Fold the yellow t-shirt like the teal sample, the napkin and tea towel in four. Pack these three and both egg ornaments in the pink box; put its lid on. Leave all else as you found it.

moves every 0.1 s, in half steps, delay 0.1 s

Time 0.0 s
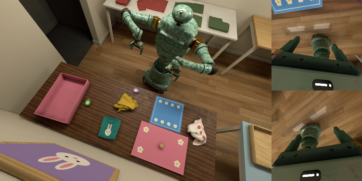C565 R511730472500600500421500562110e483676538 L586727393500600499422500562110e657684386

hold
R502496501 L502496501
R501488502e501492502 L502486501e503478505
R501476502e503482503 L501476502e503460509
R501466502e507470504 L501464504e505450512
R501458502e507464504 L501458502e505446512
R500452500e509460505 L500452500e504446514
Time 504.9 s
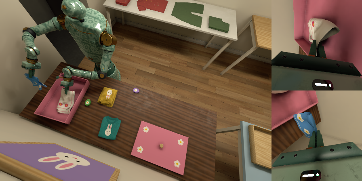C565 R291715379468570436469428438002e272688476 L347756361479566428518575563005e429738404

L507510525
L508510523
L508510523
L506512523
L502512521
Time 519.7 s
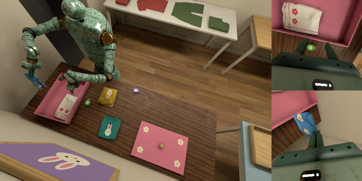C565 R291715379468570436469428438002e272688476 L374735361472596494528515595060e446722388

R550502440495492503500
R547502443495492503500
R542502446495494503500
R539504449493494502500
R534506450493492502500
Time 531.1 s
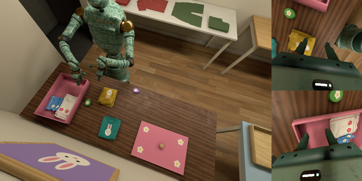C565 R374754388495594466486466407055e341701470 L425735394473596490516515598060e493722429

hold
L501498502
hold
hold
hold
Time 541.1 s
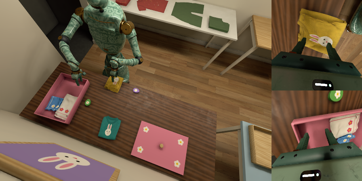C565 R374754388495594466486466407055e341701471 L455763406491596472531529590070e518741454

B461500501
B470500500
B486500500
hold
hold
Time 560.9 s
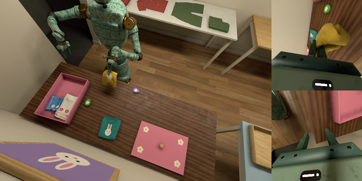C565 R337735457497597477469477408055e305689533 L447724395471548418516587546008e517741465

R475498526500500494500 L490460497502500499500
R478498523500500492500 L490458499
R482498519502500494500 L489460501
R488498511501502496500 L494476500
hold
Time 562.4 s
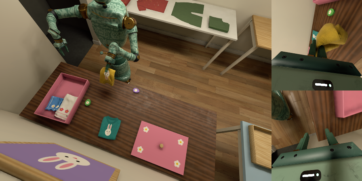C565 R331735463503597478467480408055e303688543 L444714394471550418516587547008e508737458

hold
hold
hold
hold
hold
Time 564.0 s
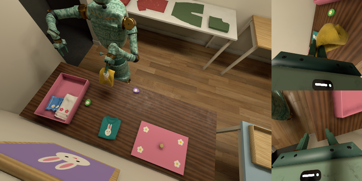C565 R330735461503597478467480408055e302688540 L443714393471549418516587547008e507737455

B518500497
B521501496
B523501496
B525500495
B526500495
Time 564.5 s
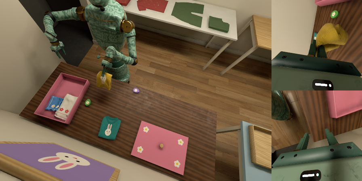C565 R325735452503597478466480408055e299688533 L437714382470549419517587546008e503737445

R499498502 B527500495
B528500496
L502500501 B528500496
B528501495
B528501495
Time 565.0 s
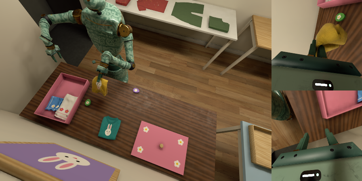C565 R319735441502597478464480409055e294688521 L429714368468550419518587546008e496737430

B527500495
B526500495
B525500495
B523500496
B520500497
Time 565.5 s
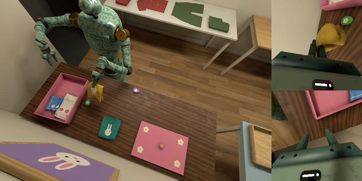C565 R312735430502597478463480409055e289688511 L421714355467550420519587546008e489737415

B518501497
B516501497
B514500498
B511500498
B507500499
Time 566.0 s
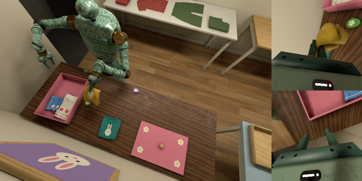C565 R308735422502597478462480410055e285688503 L416714346466550420519587546008e485737406

B504500499
hold
hold
hold
hold
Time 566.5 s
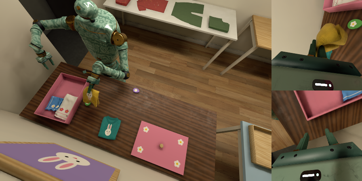C565 R306735420502597478461480410055e284688502 L415714345466550420519587546008e483737404

hold
hold
hold
hold
hold
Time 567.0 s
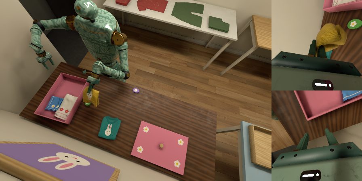C565 R306735420502597478461480410055e284688502 L415714345466550420519587546008e484737404

hold
R499498504501500498503 L486496512506512495500
R498498508499500496505 L472494525509524492500
R498500508500500494500 L464494529511528491500
R500500508 L464494529512528489500
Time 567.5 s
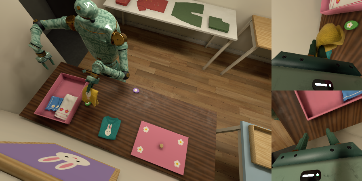C565 R306735421503597478461480410060e284688503 L412714347461553425526585546008e482736403

R500500508499498496500 L462496528512528489500
R500500508500498494504 L462496528514528490500
R498500508502500494500 L463496531514528490500
R498500508502500494503 L463494531511528491500e476480482
R500500508499500496500 L464496529511528491500e474480484
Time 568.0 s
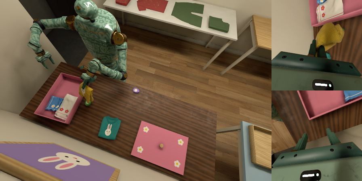C565 R306735423508597478461483410064e284688505 L402713355450565443546576546008e477730397

R498500508499500496500 L462498530512528489500e474476484
R498500508500500494500 L462498530514528490500e474474484
R498500506500498494504 L462498530512528489500
R498500506500500494500 L462500528509528490500
R498500506500502494500 L460500528505526489500
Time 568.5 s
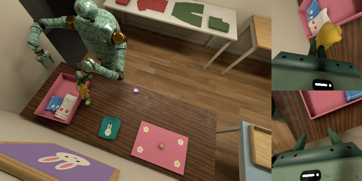C565 R305735425513597478461485409071e284688508 L391712362445576465564565540008e470724393

R498500508500502494500 L460500529504526489500
R498500508500500494503 L457500531502528488500
R496502507500500494500 L457500531502528488500e456480495
R498502506498502493500 L455500532504528487500e451478497
R498502506498502493500 L455500530504528489500
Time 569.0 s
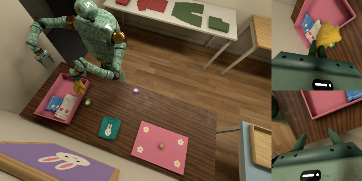C565 R304736426519596478459487410074e284688510 L380713370447583481579556523008e461718390

R498502508500502494503 L456500528502526488500
R498502508500502494500 L458500529502526488500
R498502506500500494500 L460498528504528489500
R499502504500500494500 L463500526504528489500
R499502504498502493504 L466500523504526489500
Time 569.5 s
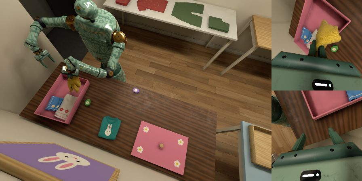C565 R304737428524594477457489411077e284688513 L369713377454588495588547505008e448710391

R499502504498502493500 L467500519501522490500
R498500506499500496500 L470498516500516492500
R499500504499500496500 L473500515500512494500
R501500504 L473502513498508493500e466490515
R501500504497500497500 L473502513497506495500e466492517
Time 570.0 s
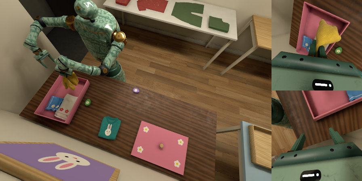C565 R303737429529593476456490411081e285688515 L359714383463593506592537487008e438704393

R501500504497498497504 L475502513497506495500e468490515
R501500502499498496500 L476502511497506495500
R501502502499500496506 L478504512500506494500
L478506512500506494500
R501500502497500497500 L480506511497506495500e481484509
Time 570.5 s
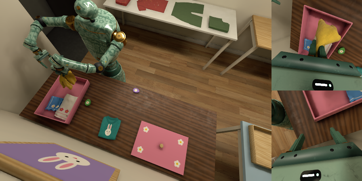C565 R303738429532591474456490411087e285688516 L352715386469595506593531481008e430701397

L483506509497506495500e486482506
R501498502499500496500 L483506507499506496500e486480506
R499500502499500496500 L485504508499506496500e483484509
R499500502497500497503 L488506507497506495500
L493504504
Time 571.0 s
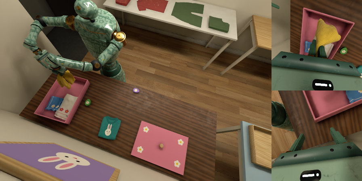C565 R303738430535590473456491411087e285688517 L347717388474596507593526475008e425696399

hold
L502498501500500500500
hold
hold
hold
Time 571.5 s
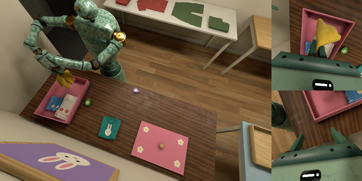C565 R303738430536589472456490411090e285688518 L346718389476597506593525474008e423696400

hold
hold
hold
hold
hold
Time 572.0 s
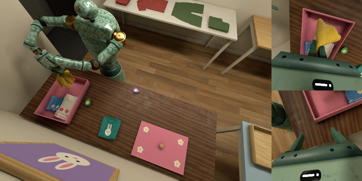C565 R303738430536589472456490411090e285688518 L346718389476597506593525474008e423696400

hold
hold
hold
hold
hold
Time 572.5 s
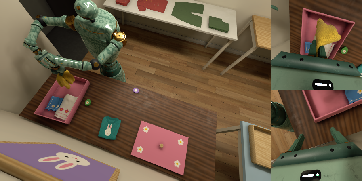C565 R303738430536589472456490411090e285688518 L346718389476597506593525474008e423696400

hold
hold
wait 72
L477502506501500504500e489494507
L457508512503500509500e479490514
L447510515503500511500e478490518
